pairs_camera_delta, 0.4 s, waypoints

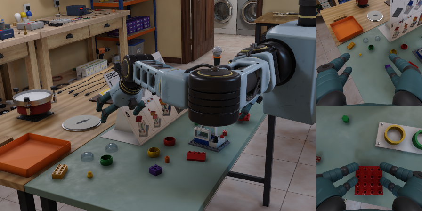R 333 36 1701, -45 78 44, 28 -34 90, 38, tips 19 -27 111, 19 27 112, -19 30 114, -19 -33 116. L -116 14 1154, -31 48 82, 87 -20 45, 85, tips 19 51 131, 19 -50 131, -19 -50 131, -19 50 131. Base. Camera 669, -4 -94 -35

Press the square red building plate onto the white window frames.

R: position x=-51 y=-16 z=-64 rotation rx=+0.2 ry=+5.7 rz=+2.0 grip=+1 thumb thumb_x=+0 thumb_y=+0 thumb_z=+0 index index_x=+0 index_y=+0 index_z=+0 middle middle_x=+0 middle_y=-11 middle_z=-13 ring ring_x=+0 ring_y=+14 ring_z=-14 | L: position x=+0 y=+0 z=+0 rotation rx=-0.2 ry=+0.0 rz=-0.1 grip=+1 thumb thumb_x=+0 thumb_y=+0 thumb_z=+0 index index_x=+0 index_y=+0 index_z=+0 middle middle_x=+0 middle_y=+0 middle_z=+0 ring ring_x=+0 ring_y=-1 ring_z=+0 | base forward=+0 left=+0 turn_left=+0.0
